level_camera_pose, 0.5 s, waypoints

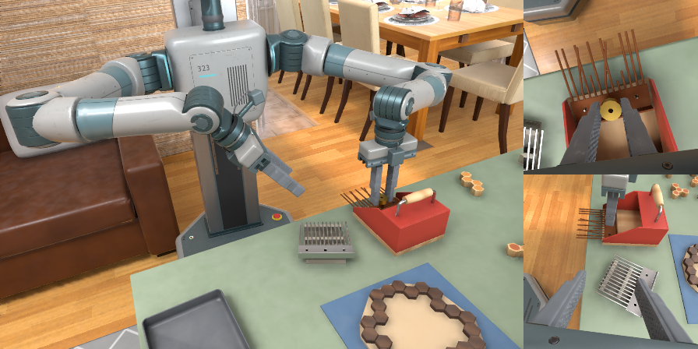R 33 479 707, 62 77 18, 27 0 -96, 71. L 266 607 790, 0 100 0, 96 0 29, 29. Camera 653, -4 55 84, 100 7 0
R508620427562577518527500404071 L567652448500600500596500529029

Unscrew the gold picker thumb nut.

L566651447500600501507499600023
